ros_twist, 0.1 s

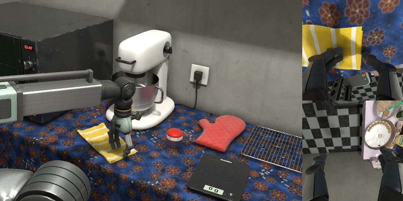R 672 50 994, 0 0 -100, 0 100 0, 126, tips 0 -75 146, 12 74 147, -12 74 147. L 315 751 786, -4 2 -100, 90 -42 -5, 46, tips 0 32 145, 12 -31 146, -12 -31 146. Camera 877 -154 1485, -40 81 -43, 88 47 6

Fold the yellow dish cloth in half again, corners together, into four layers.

right_twist: {linear: {x: -0.001, y: -0.004, z: 0.001}, angular: {x: 0.00, y: 0.00, z: 0.00}}
right_gripper: {position: 0.126}
right_thumb: {thumb_x: 0.000, thumb_y: 0.000, thumb_z: 0.000}
right_index: {index_x: 0.000, index_y: 0.000, index_z: 0.000}
right_middle: {middle_x: 0.000, middle_y: 0.000, middle_z: 0.000}
left_twist: {linear: {x: 0.003, y: -0.008, z: -0.024}, angular: {x: 0.00, y: 0.00, z: 0.00}}
left_gripper: {position: 0.046}
left_thumb: {thumb_x: 0.000, thumb_y: 0.000, thumb_z: 0.000}
left_index: {index_x: 0.000, index_y: 0.000, index_z: 0.000}
left_middle: {middle_x: 0.000, middle_y: 0.000, middle_z: 0.000}
